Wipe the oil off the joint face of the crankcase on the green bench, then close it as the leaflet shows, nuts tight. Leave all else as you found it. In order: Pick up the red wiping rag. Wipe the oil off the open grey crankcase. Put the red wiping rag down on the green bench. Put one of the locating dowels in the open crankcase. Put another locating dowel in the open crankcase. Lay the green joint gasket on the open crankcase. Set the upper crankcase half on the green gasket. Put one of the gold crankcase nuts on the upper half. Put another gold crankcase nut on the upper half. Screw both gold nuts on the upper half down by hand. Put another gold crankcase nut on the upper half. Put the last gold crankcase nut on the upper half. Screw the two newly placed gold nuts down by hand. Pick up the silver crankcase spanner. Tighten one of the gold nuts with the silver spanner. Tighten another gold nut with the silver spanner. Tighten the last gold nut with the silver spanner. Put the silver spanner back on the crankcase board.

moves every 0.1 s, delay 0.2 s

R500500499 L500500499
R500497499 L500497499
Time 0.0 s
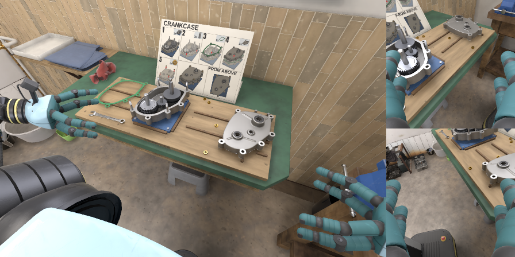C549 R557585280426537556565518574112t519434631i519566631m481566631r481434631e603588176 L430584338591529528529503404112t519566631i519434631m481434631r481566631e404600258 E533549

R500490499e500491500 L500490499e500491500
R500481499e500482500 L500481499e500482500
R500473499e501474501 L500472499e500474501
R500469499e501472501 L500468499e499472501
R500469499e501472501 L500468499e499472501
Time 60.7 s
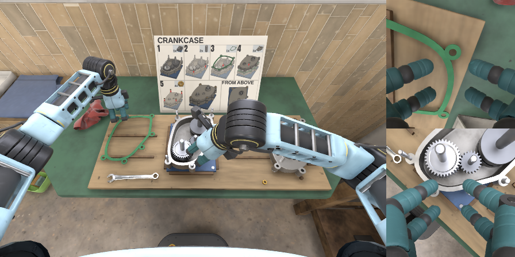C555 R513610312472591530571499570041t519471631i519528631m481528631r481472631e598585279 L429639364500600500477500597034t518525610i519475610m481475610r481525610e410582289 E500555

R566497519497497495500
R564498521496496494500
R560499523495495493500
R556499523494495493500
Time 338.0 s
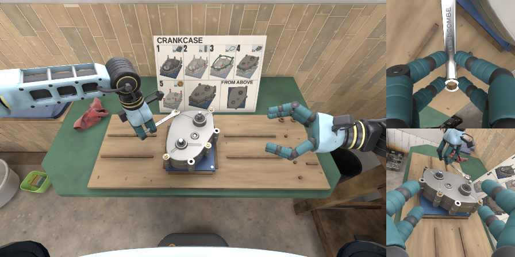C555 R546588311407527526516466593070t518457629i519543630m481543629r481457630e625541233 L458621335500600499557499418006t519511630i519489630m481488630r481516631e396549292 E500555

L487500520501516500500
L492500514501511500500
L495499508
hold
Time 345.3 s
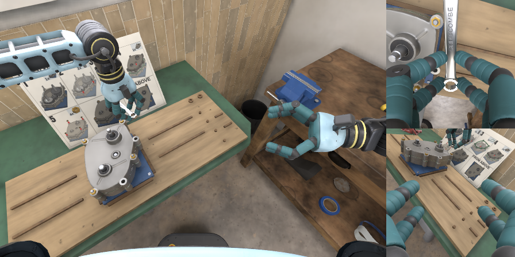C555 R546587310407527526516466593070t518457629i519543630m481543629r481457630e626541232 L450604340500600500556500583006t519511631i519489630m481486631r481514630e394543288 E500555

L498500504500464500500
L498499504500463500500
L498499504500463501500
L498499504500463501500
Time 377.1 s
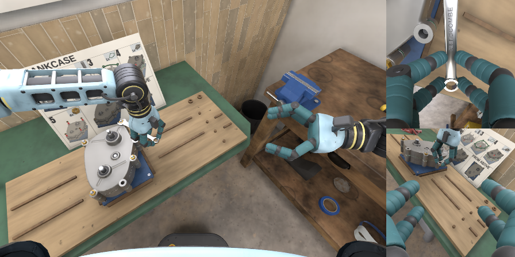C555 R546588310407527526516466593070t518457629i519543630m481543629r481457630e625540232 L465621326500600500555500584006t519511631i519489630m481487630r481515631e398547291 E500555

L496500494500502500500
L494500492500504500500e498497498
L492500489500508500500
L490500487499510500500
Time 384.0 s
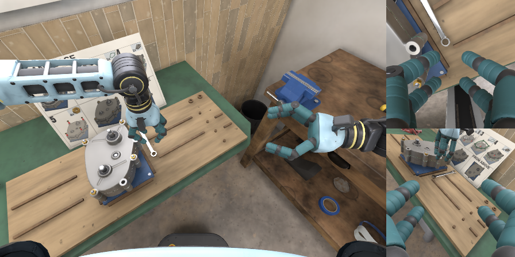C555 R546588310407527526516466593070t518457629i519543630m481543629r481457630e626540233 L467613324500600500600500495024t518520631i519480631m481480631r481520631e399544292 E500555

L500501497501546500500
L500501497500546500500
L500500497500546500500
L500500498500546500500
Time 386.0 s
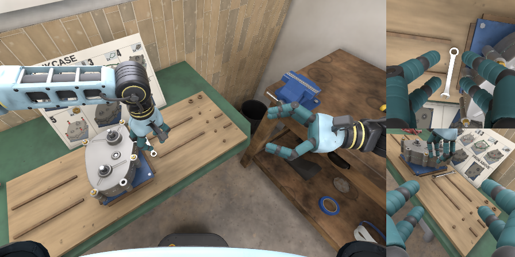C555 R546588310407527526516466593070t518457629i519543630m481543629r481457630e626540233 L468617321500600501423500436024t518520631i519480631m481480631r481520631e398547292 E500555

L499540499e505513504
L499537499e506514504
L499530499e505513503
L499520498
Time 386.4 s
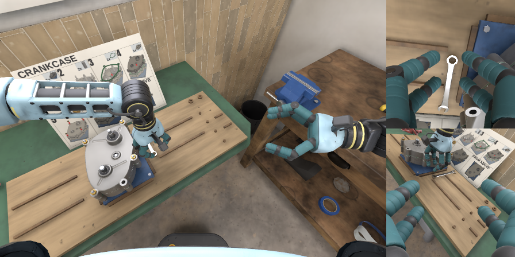C555 R546588310407527526516466593070t518457629i519543630m481543629r481457630e626540233 L467630321500600500423500436024t518520631i519480631m481480631r481520631e400552293 E500555

hold
L499503499
hold
hold
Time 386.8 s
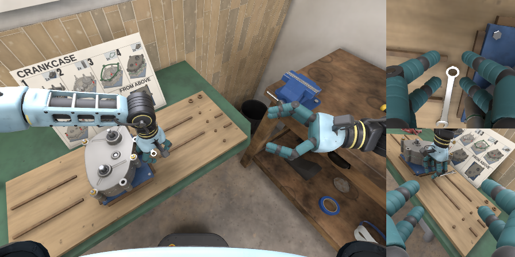C555 R546588310407527526516466593070t518457629i519543630m481543629r481457630e626540233 L467636320500600500423500436024t518520631i519480631m481480631r481520631e401554294 E500555

hold
L499504499
L499508499
L498512498
L498513499
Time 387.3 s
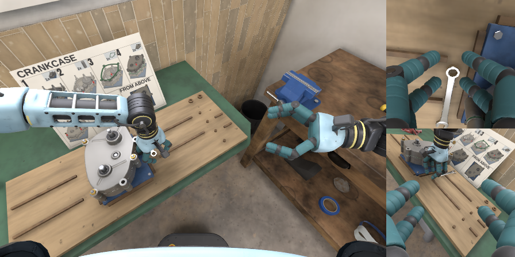C555 R546588310407527526516466593070t518457629i519543630m481543629r481457630e626540233 L467638321500600500423500436024t518520631i519480631m481480631r481520631e401554294 E500555

L499511499
L500508500
L500505499
L500503500500500499500
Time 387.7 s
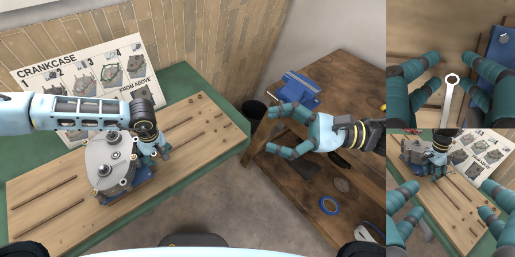C555 R546588310407527526516466593070t518457629i519543630m481543629r481457630e626540233 L467642320500600500423500436024t518520631i519480631m481480631r481519631e402556294 E500555

Lr500501500
hold
L499501499500500500500
Lt500494500i500505500m500504500r500497501
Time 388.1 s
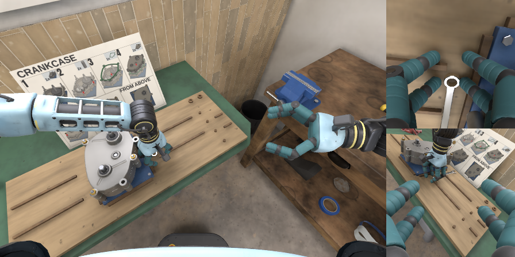C555 R546588310407527526516466593070t518457629i519543630m481543629r481457630e626540233 L467643321500600500423500436024t518520631i519480631m481480631r481519631e402557294 E500555

hold
Li500505500m500504500r500496501
Lt500494500i500505500m500504500r500495500
L500501500t500494500i500505500m500502500r500494500
Lt500494500i500505500m500499500r500498500
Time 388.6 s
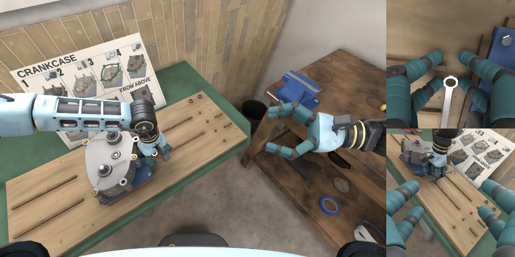C555 R546588311407527526516466593070t518457629i519543630m481543629r481457630e626540233 L467643321500600500423500436014t518515631i519485631m481483631r481517632e402557295 E500555

Lt500494500i500505500m500499500r500499499
Lt500494500i500505500
Li500505500
Lt500499500i500503500m500501500
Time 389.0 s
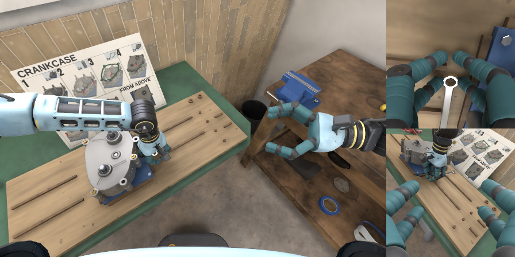C555 R546588311407527526516466593070t518457629i519543630m481543629r481457630e626540233 L467642321500600500423500436001t518508631i519490631m481483631r481517632e402557295 E500555

Lt500496498i500506497m500507498r500493498
Lt500492495i500511494m500514495r500487495
Lt500489494i500515492m500517493r500483493
hold
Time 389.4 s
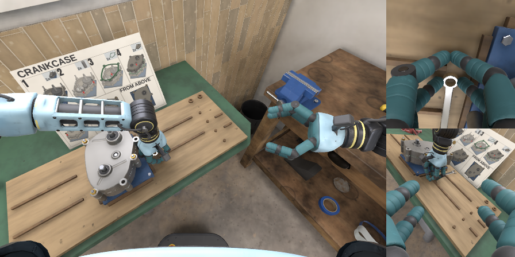C555 R546588311407527526516466593070t518457629i519543630m481543629r481457630e626540233 L467643321500600500423500436000t518505631i519493631m481484631r481515631e402557294 E500555

hold
L499498499
L499496499
L499491499
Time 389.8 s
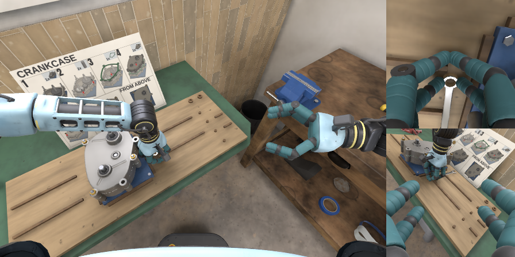C555 R546588310407527526516466593070t518457629i519543630m481543629r481457630e626540233 L467643321500600500423500436000t518505630i519494630m481485631r481515630e402557294 E500555

L500487498
L500484498t500494497i500510495m500512496r500488496
L500484497t500499500i500502499m500504499r500496499
Li500501499
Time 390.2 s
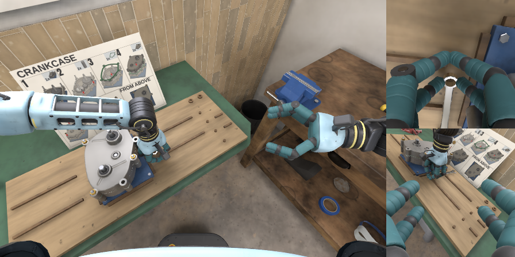C555 R546588310407527526516466593070t518457629i519543630m481543629r481457630e626540233 L467639320500600500423500436000t518505630i519494630m481485631r481515631e401555294 E500555

L500494498t500500499
Lt500499499
hold
hold
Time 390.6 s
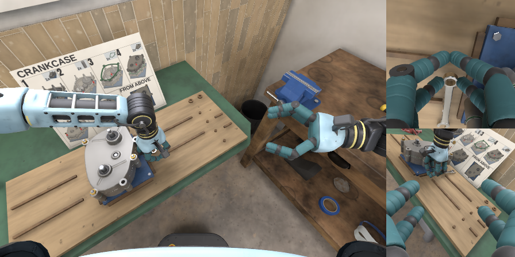C555 R546588310407527526516466593070t518457629i519543630m481543629r481457630e626540233 L467636320500600500423500436000t518506630i519492630m481484631r481516631e401554294 E500555

L504499502
L509497505
L515496509
L518494511t500498499
L521489514i500503498
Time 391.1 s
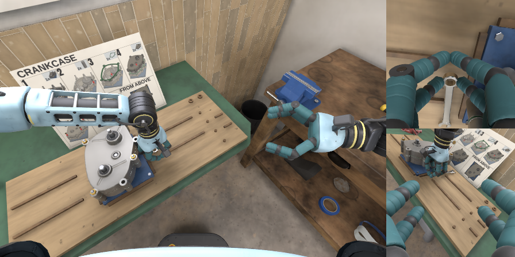C555 R546587310407527526516466593070t518457629i519543630m481543629r481457630e626540233 L469636321500600500423500436000t518506630i519492630m481484631r481515631e404554295 E500555

L522483517
L518477518i500503499
L513475517
L510474515
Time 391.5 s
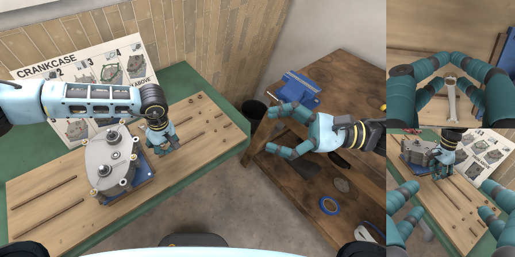C555 R546588310407527526516466593070t518457629i519543630m481543629r481457630e626540232 L476632327500600500423500436000t518506630i519493630m481487630r481513630e410553299 E500555

L508475514t500499501i500502501m500502501r500498501
L507478512
L505483510i500503500m500502501
L503489506t500498500i500504500m500503501r500497501
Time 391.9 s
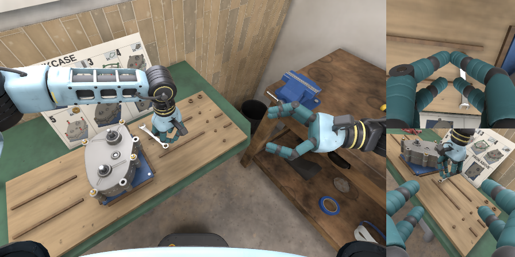C555 R546588310407527526516466593070t518457629i519543630m481543629r481457630e626540233 L480623332500600500423500436000t518506631i519492631m481489630r481511630e413550301 E500555

Lm500504500r500496500
Lm500505500r500496500
Lt500497499i500504499m500501500r500499500
Lt500495498i500507497m500504498r500497498
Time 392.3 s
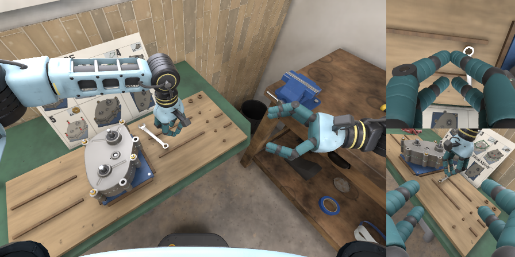C555 R546588310407527526516466593070t518457629i519543630m481543629r481457630e625540232 L482620334500600500423500436000t518506632i519493632m481492631r481508631e414549301 E500555

L498503497500499500500t500499499i500502498m500499499r500500499
L497508494500498500500t500509500i500493499m500491500r500508500
L495513492500497500500t500516499i500485499m500485500r500514500
L494515490500496500500t500515499i500485499m500486500r500514500
L493516490500496500500r500510500
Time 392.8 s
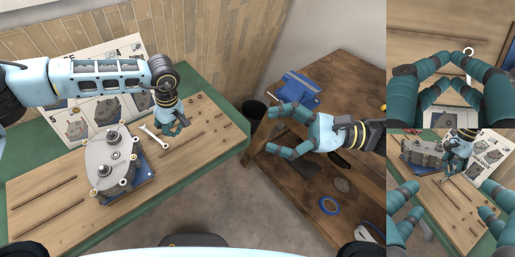C555 R546588310407527526516466593070t518457629i519543630m481543629r481457630e625540232 L481621334500600500424500435003t518510632i519491631m481489631r481510631e414550301 E500555

L493516490500496500500t500504500
L494517489500496500500i500498500
L494517489500496500500
L494518490500496499500
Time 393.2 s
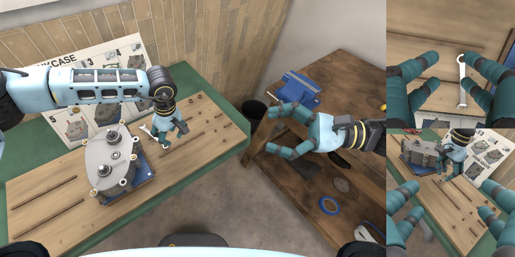C555 R546588310407527526516466593070t518457629i519543630m481543629r481457630e626540233 L479627330500600500427500432028t518522631i519478631m481478631r481522631e412552300 E500555

L494520490500496499500
L494519492
L496517495
L498514497
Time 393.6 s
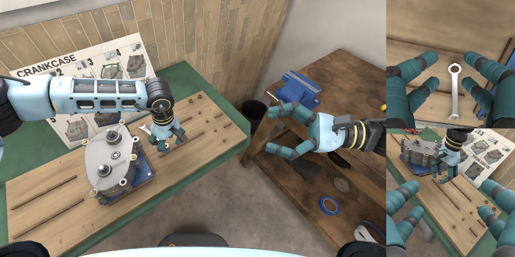C555 R546588310407527526516466593070t518457629i519543630m481543629r481457630e626540233 L478634327500600500431500428029t518523631i519478631m481478631r481522631e410555299 E500555

L499512498
L500510499501500500500
L499509499
L499506499
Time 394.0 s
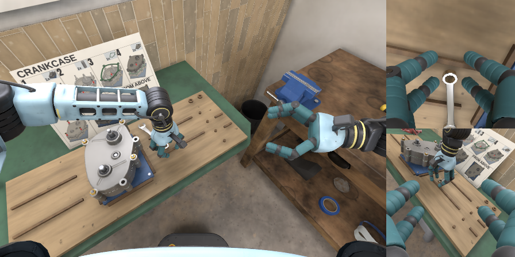C555 R546588310407527526516466593070t518457629i519543630m481543629r481457630e626540233 L477639327500600500431500428029t518523631i519478631m481478631r481522631e411557299 E500555

hold
hold
hold
Lt500495500i500505500m500504500r500496500
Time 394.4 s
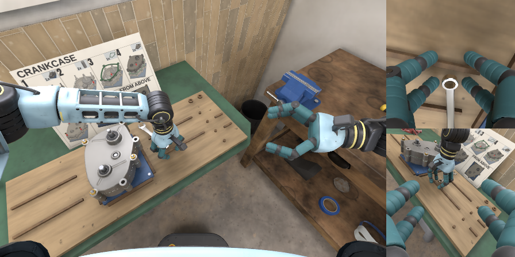C555 R546588310407527526516466593070t518457629i519543630m481543629r481457630e626540233 L477641327500600500431500428029t518523631i519478631m481478631r481522631e411558299 E500555

hold
Lt500495500r500496500
Lt500495500i500505500m500504500r500496500
Lt500495500i500505500m500504500r500496500
Lt500495500m500504500r500496500
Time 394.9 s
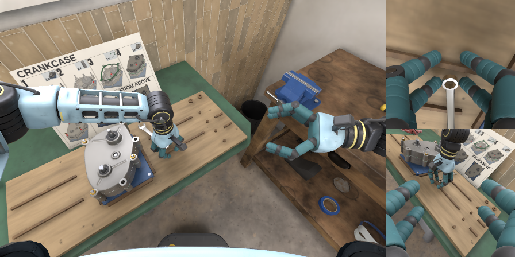C555 R546588310407527526516466593070t518457629i519543630m481543629r481457630e626540233 L477641327500600500431500428018t518517631i519483631m481482631r481518631e411558299 E500555

Lt500495500i500505500m500504500r500496500
Lt500495500i500505500m500499500r500501500
Lt500495500r500501500
Lt500495500i500505500
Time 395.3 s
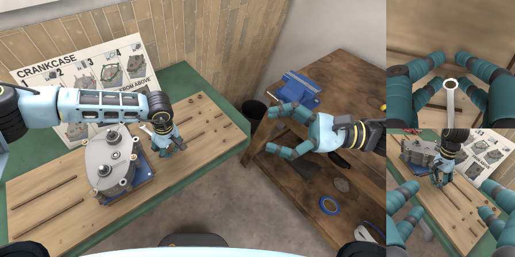C555 R546588310407527526516466593070t518457629i519543630m481543629r481457630e626540233 L477641327500600500431500428005t518510631i519489631m481483631r481517631e411558299 E500555

Lt500495500i500505500
Li500505500
Lt500499500i500501500m500502500r500498500
Lt500496498i500505497m500506498r500493498
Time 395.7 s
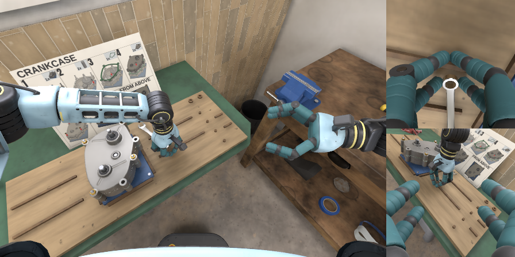C555 R546588310407527526516466593070t518457629i519543630m481543629r481457630e626540233 L477641327500600500431500428000t518506632i519492632m481483631r481517631e411558299 E500555

Lt500498499i500504499m500505500r500495500
Lt500498499i500503499m500501500r500498499
Lt500496499i500506498m500504499r500495499
Lr500495498
Lt500496498
hold
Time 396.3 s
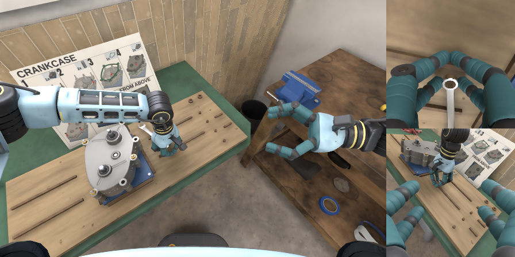C555 R546588310407527526516466593070t518457629i519543630m481543629r481457630e626540233 L477641327500600500431500428000t518505631i519493631m481484631r481515631e411558299 E500555

L499497499
L498492499
L498486500
L497482501
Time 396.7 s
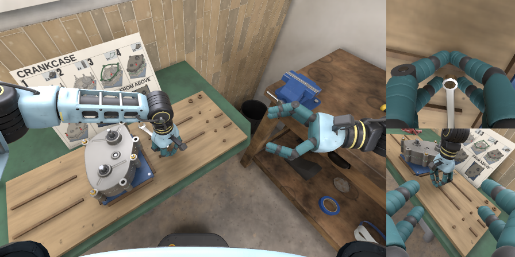C555 R546588310407527526516466593070t518457629i519543630m481543629r481457630e626540233 L477640327500600500431500428000t518505631i519493631m481484631r481515631e411558299 E500555

L496477502t500497498i500505497
L495470503
L493466504t500497499i500505498
L493467505
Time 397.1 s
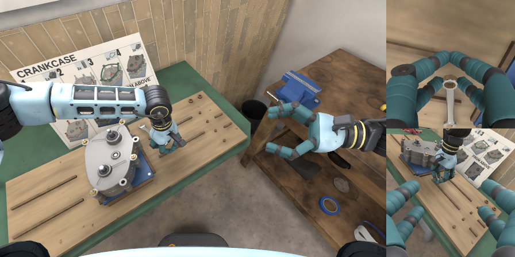C555 R546588310407527526516466593070t518457629i519543630m481543629r481457630e626540233 L476634327501600500431501428000t518505631i519493631m481484631r481515631e409554298 E500555

L492472505t500498499i500504498
L494477505
L495484503
hold
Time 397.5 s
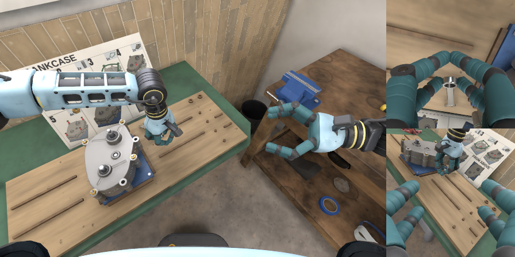C555 R546588310407527526516466593070t518457629i519543630m481543629r481457630e626540233 L474622329501600500431501428000t518506631i519493631m481484631r481515631e406550297 E500555

L498496500
hold
hold
hold
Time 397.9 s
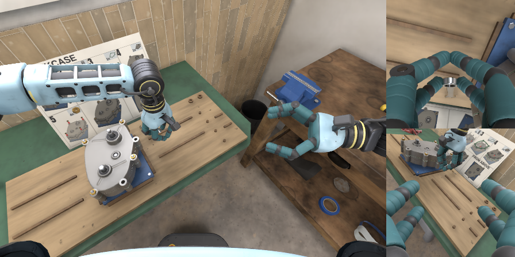C555 R546588310407527526516466593070t518457629i519543630m481543629r481457630e626540233 L473620330501600500431501428000t518506631i519493630m481484631r481515631e406549297 E500555

L497495501
L494490503
L491484507
L488479509
L486474512
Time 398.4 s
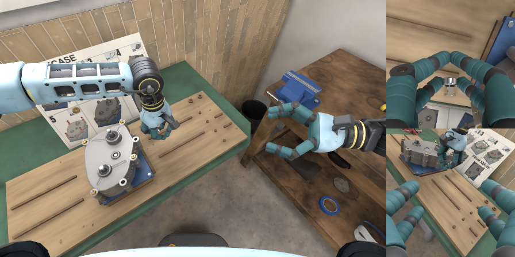C555 R546588310407527526516466593070t518457629i519543630m481543629r481457630e626540232 L472618331501600500431500428000t518506631i519493630m481484631r481515631e405548296 E500555

L484470514t500498499
L484469514e497486497
L486470514e499486498
L489474514500498501500
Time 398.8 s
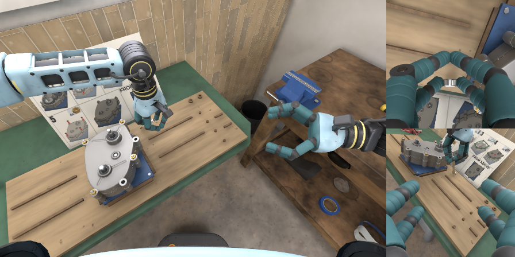C555 R546588310407527526516466593070t518457629i519543630m481543629r481457630e626540233 L468610335501600500431501428000t518506631i519493630m481484631r481515631e403544295 E500555

L493478515500496500500i500503498
L500484517500492500500
L507491519500489500500
L512496519500486501500i500503499
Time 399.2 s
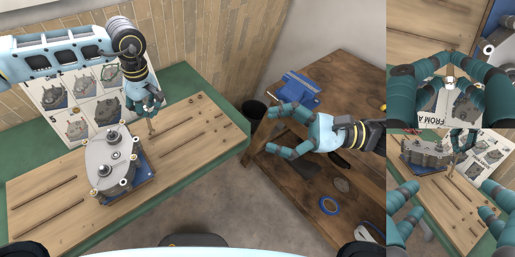C555 R546588310407527526516466593070t518457629i519543630m481543629r481457630e626540233 L465601341501600500433500426000t518506630i519493630m481484631r481515631e404541295 E500555

L513498519501486501500
L512498517501487500500
L510498514501489500500
L506499508
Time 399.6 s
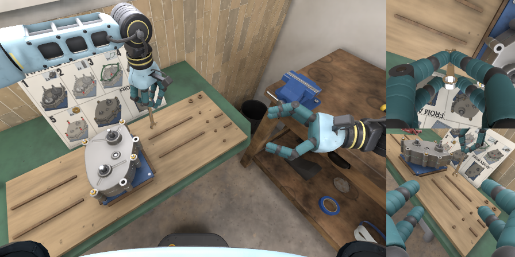C555 R546588310407527526516466593070t518457629i519543630m481543629r481457630e626540232 L468599348500600499445499416000t518506630i519492630m481484631r481515631e411541299 E500555

hold
hold
hold
hold
